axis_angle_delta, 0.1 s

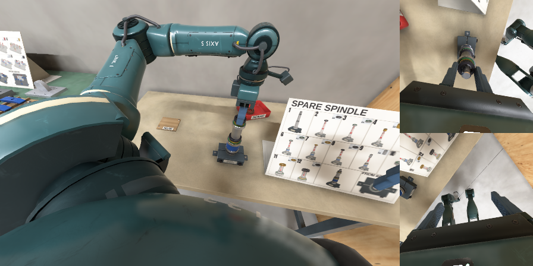R 388 -155 275, 0 0 -100, 0 -100 0, 110. L 421 211 227, 0 0 -100, -89 -45 0, 39. Base. Head 46 46. Camera 85 58 505, 48 50 -72, 72 -69 0

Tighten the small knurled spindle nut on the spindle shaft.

right position: 0.0 0.0 0.0
left position: 0.0 0.1 0.0; rotation: 0.02 0.00 -1.00 29.5; gripper: 0.1
base: 0.0 0.0 0.0
